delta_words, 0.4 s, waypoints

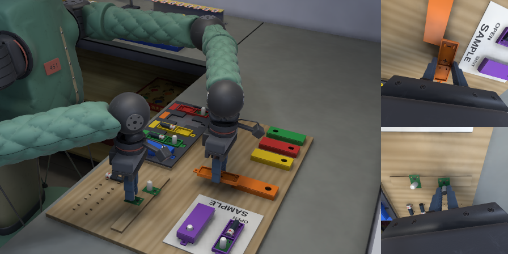R -108 691 877, 0 100 0, -22 0 -97, 13. L 101 699 976, 0 100 0, -37 0 -93, 35. Camera 1579, 2 50 86, 100 -4 0

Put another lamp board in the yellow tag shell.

R right 30 up 20 away 80 ccw 40 close 5 L right 20 up 60 away 100 ccw 41 close 6
